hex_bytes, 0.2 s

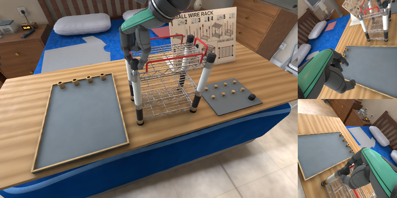R -39 203 324, -8 100 -6, -79 -3 61, 10, tips 15 29 124, 15 64 126, 7 44 65, -10 42 58, -22 41 52. L -400 182 279, 10 99 -6, -52 0 -85, 27, tips 15 -18 124, 15 -76 125, 6 -44 74, -10 -40 66, -22 -39 60. Base. Head 6 39. Camera 683, -1 73 68, 100 1 0

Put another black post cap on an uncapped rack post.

80080187A800800800FFF800800800800800800800800800800800800800800800800800800800800800B71800800800800800800800800800800800800800800800800800800800800
